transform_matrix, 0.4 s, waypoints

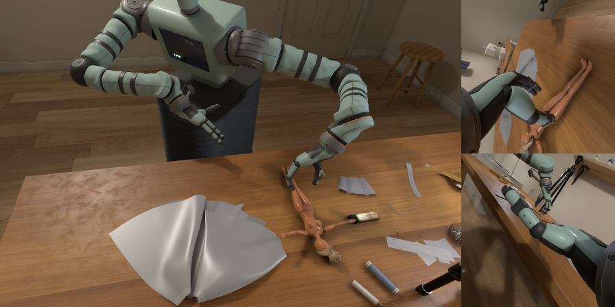R 342 236 34, -9 37 -92, 25 91 34, 81, tips 101 26 37, 22 121 82, 4 129 86. L 363 565 65, 18 18 -97, -70 71 0, 53, tips 13 -6 104, 18 -72 106, 3 -72 105. Camera 908 651 640, -63 -36 -69, -55 84 6
right matrix: -0.963 0.254 -0.086 0.342 0.206 0.906 0.370 0.236 0.172 0.339 -0.925 0.034; gripper: 0.081; thumb: 0.101 0.026 0.037; index: 0.022 0.121 0.082; middle: 0.004 0.129 0.086
left matrix: -0.687 -0.703 0.181 0.363 -0.680 0.711 0.181 0.565 -0.256 0.002 -0.967 0.065; gripper: 0.053; thumb: 0.013 -0.006 0.104; index: 0.018 -0.072 0.106; middle: 0.003 -0.072 0.105

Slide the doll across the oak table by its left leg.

right index: 0.022 0.122 0.080
left matrix: -0.698 -0.693 0.182 0.364 -0.670 0.721 0.177 0.564 -0.254 0.002 -0.967 0.016; thumb: 0.012 -0.006 0.105
